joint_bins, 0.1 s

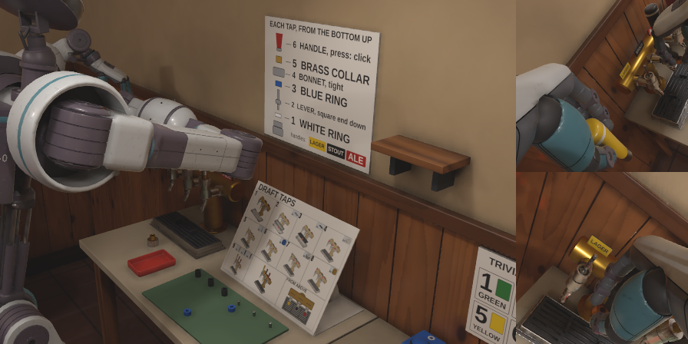R joints 83 1 -86 104 31 -105 96, 554 269 269, 6 1 -100, 100 -6 6, 9, tips 22 43 153, 33 72 155, 9 73 155. L joints 27 70 8 101 93 -84 -31, 575 544 408, 0 1 -100, -73 68 0, 20, tips 22 -34 153, 33 -75 155, 9 -74 154. Torso joints 542. Camera -506 -1230 947, 66 65 -37, 70 -71 0

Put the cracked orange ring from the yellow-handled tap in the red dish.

123 130 124 133 124 124 136 1 128 128 128 128 128 128 128 128 128 128 128 128 128 128 128 128 10 128 128 128 128 128 128 128 128 128 128
